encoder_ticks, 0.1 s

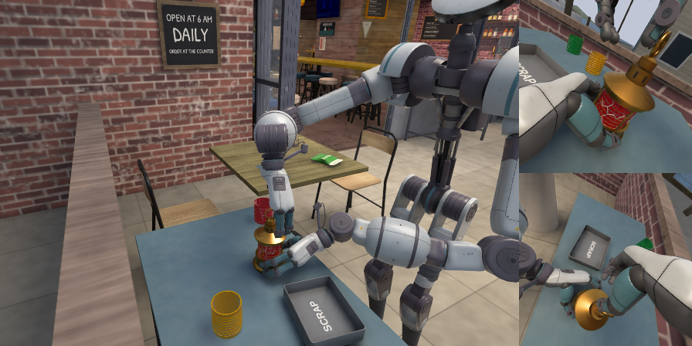R joints 69 32 -62 93 70 -81 -14, 675 -66 194, -12 -27 -96, 39 87 -30, 43, tips 20 28 153, 34 91 155, 10 91 154. L joints 30 19 -57 96 -26 -51 132, 667 -106 26, 50 -67 -55, -81 -59 -1, 87, tips 25 -5 153, 35 -110 154, 11 -114 154. Torso joints 560. Camera 1137 555 694, -49 -77 -41, -85 53 2
2828,2416,1337,3105,2841,1124,1888,43,20,28,153,34,91,155,10,91,154,2388,2266,1394,3141,1749,1471,3549,87,25,-5,153,35,-110,154,11,-114,154,560

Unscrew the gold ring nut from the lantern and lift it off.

2828,2441,1335,3118,2854,1129,1872,45,22,26,153,34,90,155,9,91,154,2389,2264,1394,3132,1757,1474,3550,73,23,-41,150,33,-90,153,9,-96,153,559
